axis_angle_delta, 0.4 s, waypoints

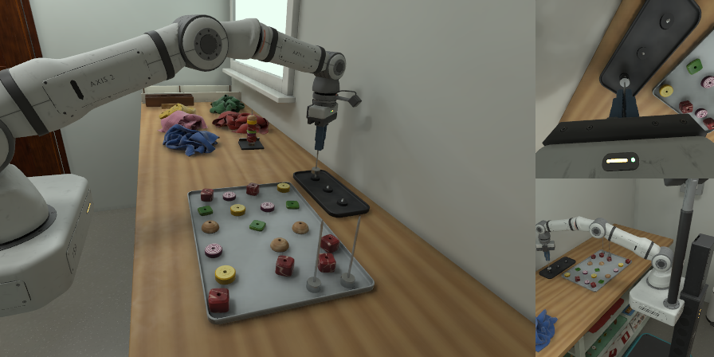R 779 205 118, 0 1 -100, -76 -65 0, 3. Base. Camera 334 -575 412, 31 85 -42, 94 -33 4

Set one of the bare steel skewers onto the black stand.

position: 0.0 0.0 -0.9; rotation: 0.19 0.00 -0.98 0.7; gripper: 0.0
base: 0.0 0.0 0.0
